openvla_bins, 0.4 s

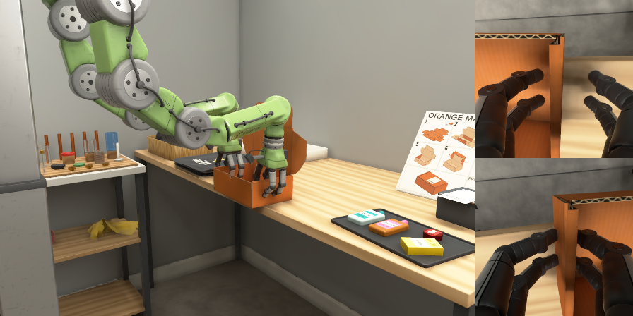R 97 109 1186, -5 95 30, -50 -28 82, 3, tips 18 -1 143, 18 19 144, -18 19 144, -18 0 144. L -23 71 1383, 6 99 11, -50 -7 86, 53, tips 18 49 146, 18 -20 147, -18 -19 147, -18 49 147. Base. Camera 1211, -1 -98 -21

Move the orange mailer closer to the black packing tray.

128 128 128 128 128 128 0 128 128 128 128 128 128 128 128 128 128 128 128 128 128 128 128 128 128 92 128 128 128 128 133 128 128 133 128 128 128 128 128 128 128
